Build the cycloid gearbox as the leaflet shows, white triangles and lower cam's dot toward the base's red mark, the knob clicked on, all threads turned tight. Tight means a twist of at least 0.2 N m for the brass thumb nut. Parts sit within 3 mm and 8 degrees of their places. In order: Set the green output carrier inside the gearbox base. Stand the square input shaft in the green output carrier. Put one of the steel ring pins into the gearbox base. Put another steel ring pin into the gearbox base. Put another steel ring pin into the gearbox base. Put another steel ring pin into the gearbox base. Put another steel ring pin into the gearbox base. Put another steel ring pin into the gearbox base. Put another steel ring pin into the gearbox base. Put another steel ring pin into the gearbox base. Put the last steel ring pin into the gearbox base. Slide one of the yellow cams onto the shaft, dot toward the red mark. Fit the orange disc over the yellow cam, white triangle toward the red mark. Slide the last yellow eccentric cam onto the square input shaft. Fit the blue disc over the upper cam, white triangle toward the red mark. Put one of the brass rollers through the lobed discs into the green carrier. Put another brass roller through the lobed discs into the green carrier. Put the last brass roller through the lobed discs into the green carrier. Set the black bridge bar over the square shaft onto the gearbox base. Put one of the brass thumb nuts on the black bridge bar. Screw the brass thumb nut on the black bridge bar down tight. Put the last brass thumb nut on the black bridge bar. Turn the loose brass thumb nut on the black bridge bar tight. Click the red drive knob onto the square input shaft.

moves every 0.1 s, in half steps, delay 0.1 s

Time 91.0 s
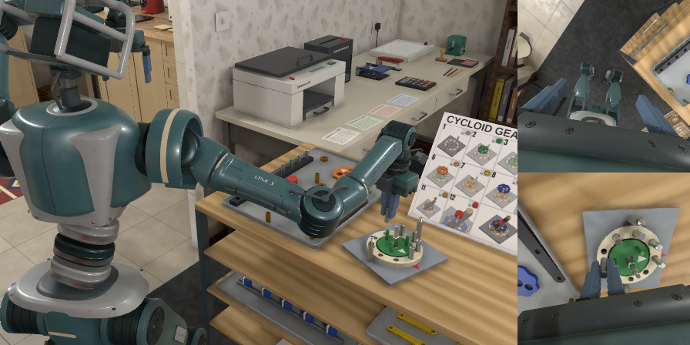C528 R580675514500600500566500425011e529638461 L410604573500600500598500481110e337562563

R500506500
hold
hold
R502516502
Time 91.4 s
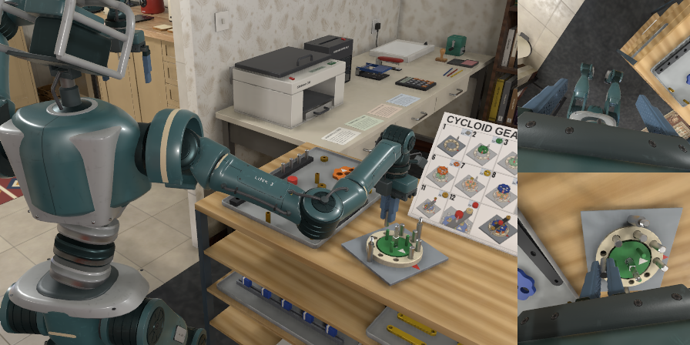C528 R580676514500600500566500425011e529639461 L410604573500600500598500481110e337562563

R504530504
R502534502
R500530500
R500526500
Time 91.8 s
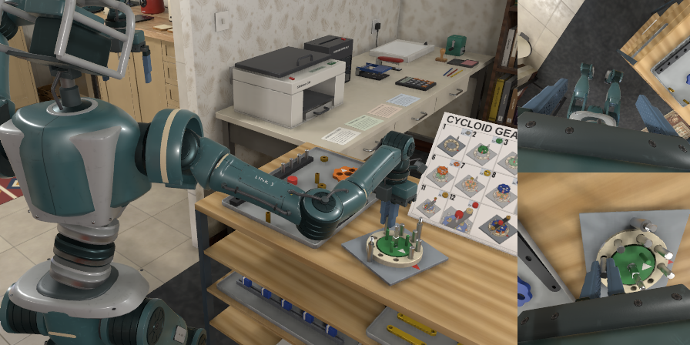C528 R580682515500600500566500425011e529640461 L410604573500600500598500481110e337562563

R500522500
R500512500
R500504500
hold
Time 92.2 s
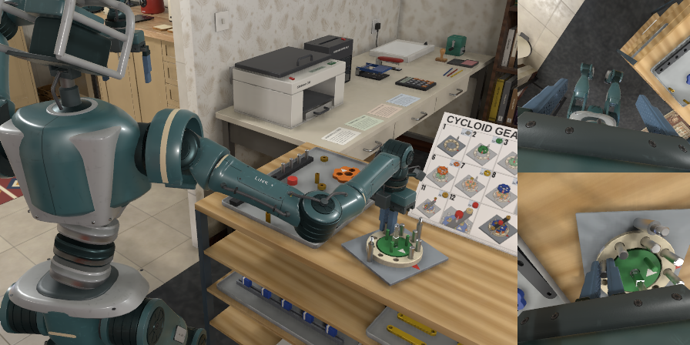C528 R580686515500600500566500425011e528640461 L410604573500600500598500481110e337562563

hold
R500504500500500500510
R500504500500500500509
hold
hold
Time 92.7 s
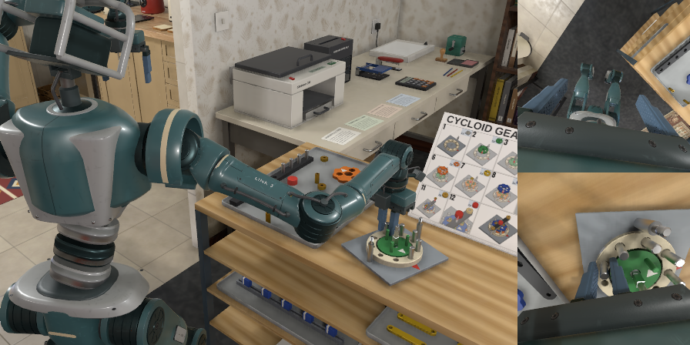C528 R580686515500600500566500425020e528641461 L410604573500600500598500481110e337562563

R500488500
R500468500
R498454504
R494452508
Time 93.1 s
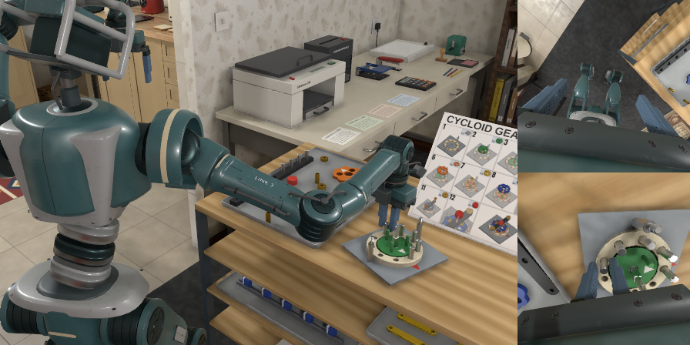C528 R580680515500600500566500425020e529639461 L410604573500600500598500481110e337562563

R482458526500500500506
R463468553
R445482577
R434492591
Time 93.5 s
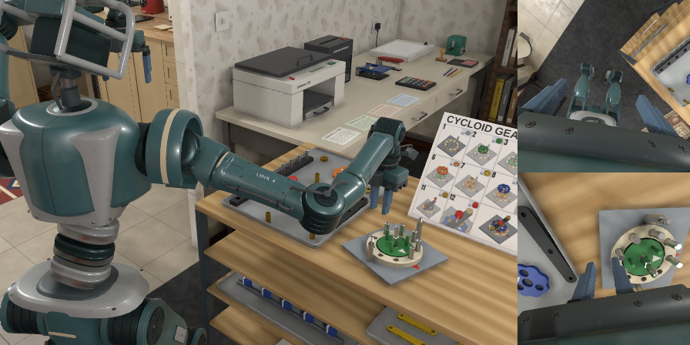C528 R572673526500600500566499425026e531636465 L410604573500600500598501481110e337562563

R428496597
R428498599
R428498599
R428498599
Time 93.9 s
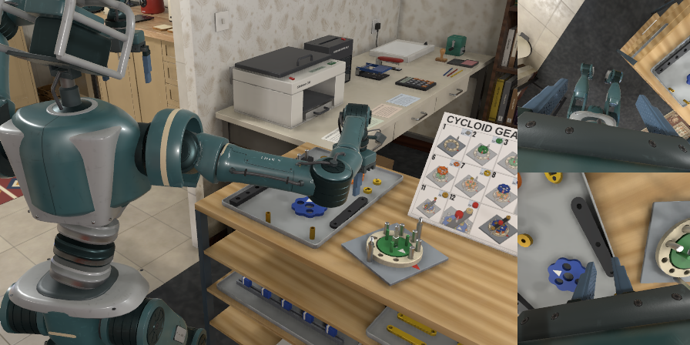C528 R556673548500600499566499425026e536621475 L410604573500600500598501481110e337562563

R430496597e504392586
R430496599
R428500601
R428498601504500500500
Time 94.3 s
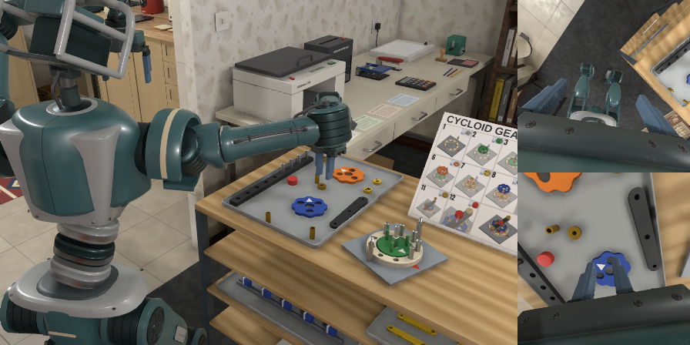C528 R540672569500600499566499425026e535599497 L410604573499600500598501481110e337562563

R428498601
R426498601
R430500597e448474603
R438504587502500500500
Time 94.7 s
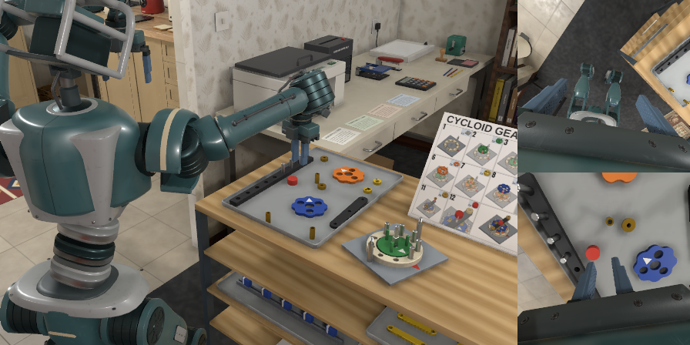C528 R524672591500600499566500425026e525592520 L410604573500600500598501481110e337562563

R453510569
R469518543
R486518524
hold
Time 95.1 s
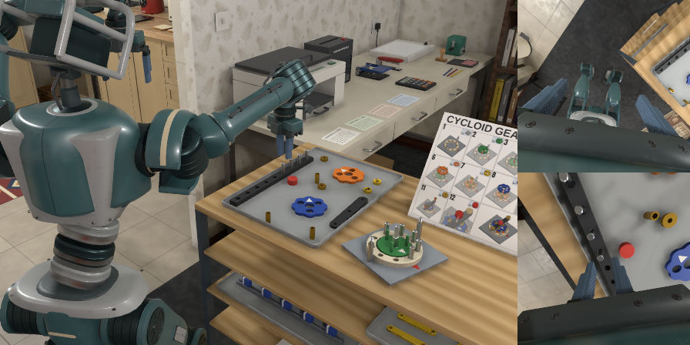C528 R516675601500600500566500425026e519592530 L410604573500600500598500481110e337562563

R498502502
hold
hold
hold
R500520498
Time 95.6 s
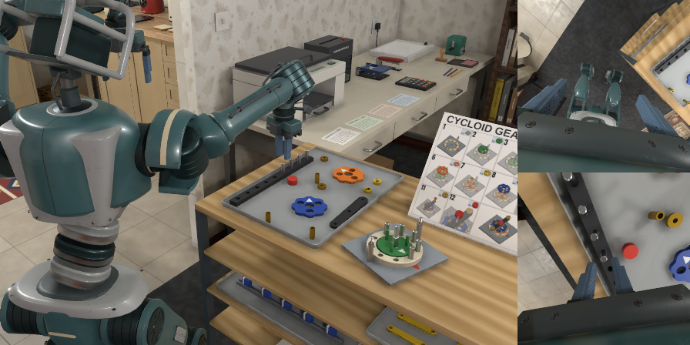C528 R516676602500600500566500425026e519593532 L410604573500600500598500481110e337562563

R500540498
R500546500
R500542502e492510516
R500530500e488500516
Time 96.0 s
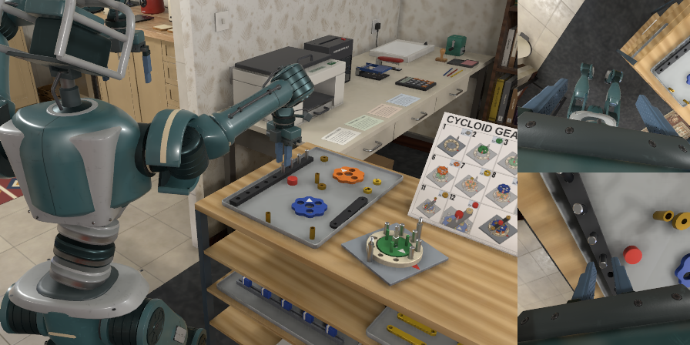C528 R516683601500600500566500425026e519596533 L410604573500600500598500481110e337562563

R502518500500500498474e490498512
R502508500e496500506
hold
hold
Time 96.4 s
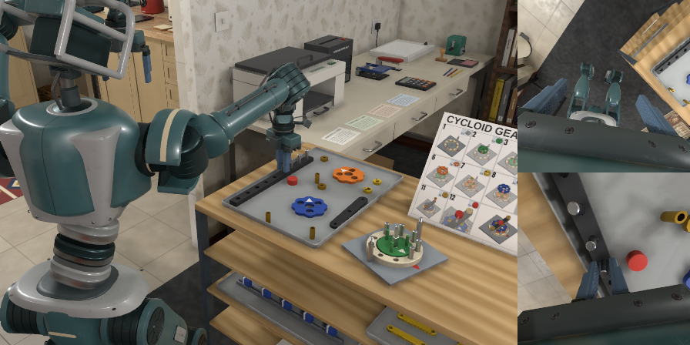C528 R516687602500600500566500425012e517596536 L410604573500600500598500481110e337562563

hold
hold
R500498500
R500482500
R502464498
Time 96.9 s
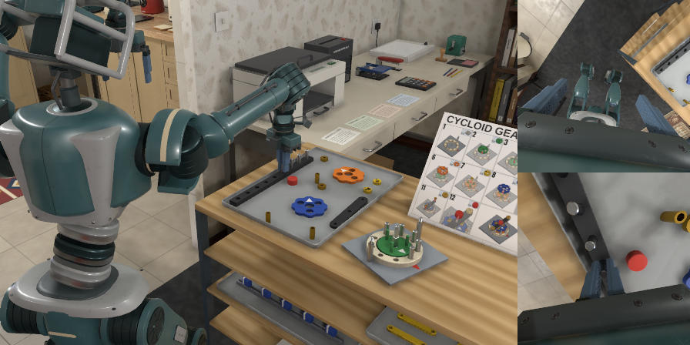C528 R516686602501600500566500425011e517595535 L410604573500600500598500481110e337562563

R510458482500502502500
R523460460500504502500
R539468433500508500500
R554478411498510500500
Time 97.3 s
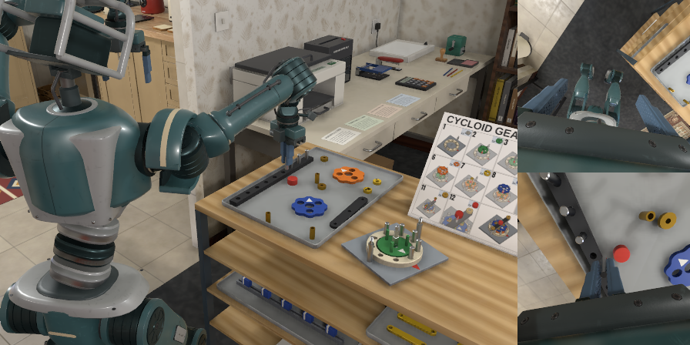C528 R520678595500600501565500424011e519591530 L410604573500600500598500481110e337562563

R560486399498510500500
R562492397498512500500
R562494395500512500500
R560494397498510500500e534536385
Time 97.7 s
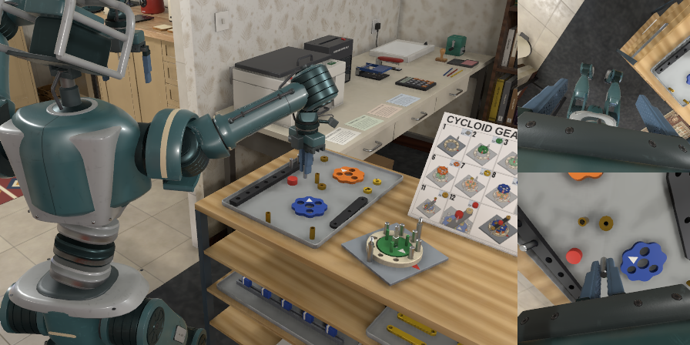C528 R533675573500600501558500418011e529588508 L410604573500600500598500481110e337562563

R549496417498508500500e526548402
R539498437498506500500e517554420
R533498447498506500500e509540438
R533498447498506500500e497498454
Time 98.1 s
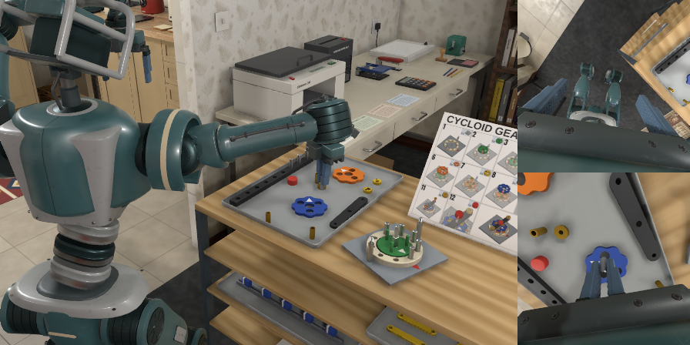C528 R544674555500600501552501415011e535600482 L410604573500600500598500481110e337562563

R537494439498506500500e485452466
R541492433498508498500e479440466
R545494427500508498500
R554494415500508500500
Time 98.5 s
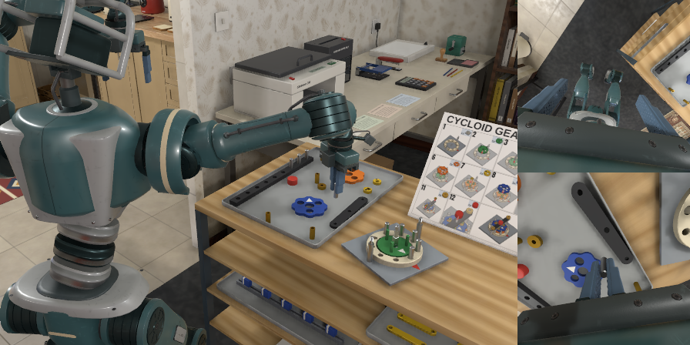C528 R552673542500600500548500412011e532592476 L410604573500600500598500481110e337562563

R562492403498510500500
R562492399498512500500
R558494403498510500500
R549494419498508500500
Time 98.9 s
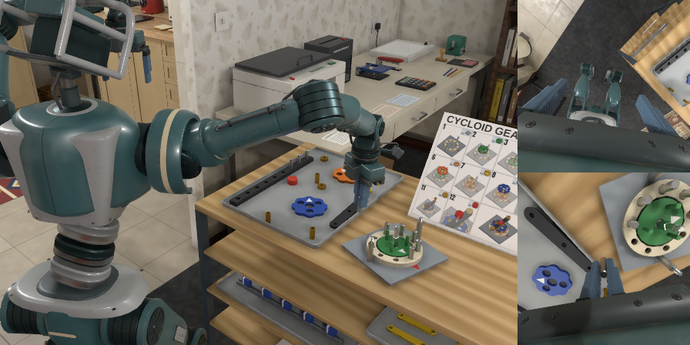C528 R567671519500600500540501409011e526583465 L410604573500600500598500481110e337562563

R535498441498506500500
R521510466
R508522486500502500500
R502524498
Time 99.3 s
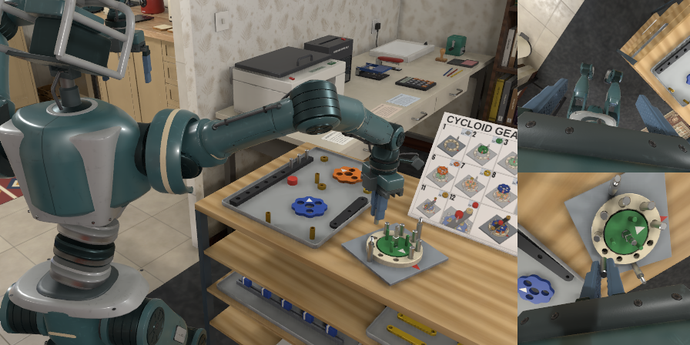C528 R572673510500600500538500407011e525583463 L410604573500600500598500481110e337562563

R500518500
hold
hold
hold
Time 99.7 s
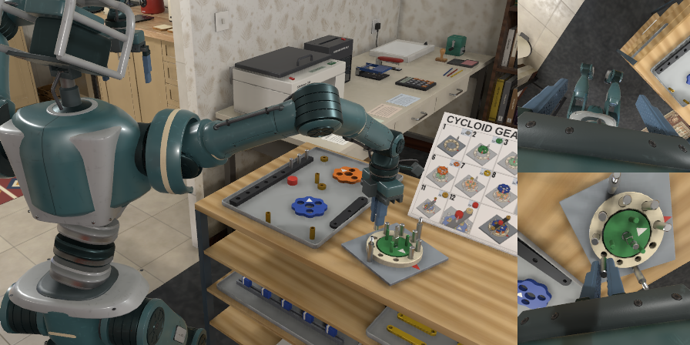C528 R572676510500600500537500407011e526584464 L410604573500600500598500481110e337562563

hold
R498516500
R498532500
R498538500
R500532498500500498500
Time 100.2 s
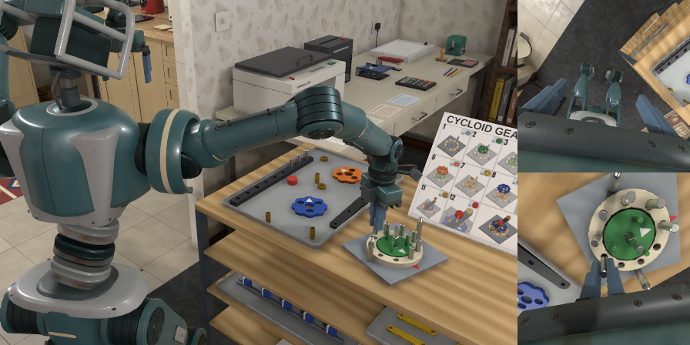C528 R571681510499600500537500407011e527586465 L410604573500600500598500481110e337562563

R500526498
R500522500
R500514500
hold
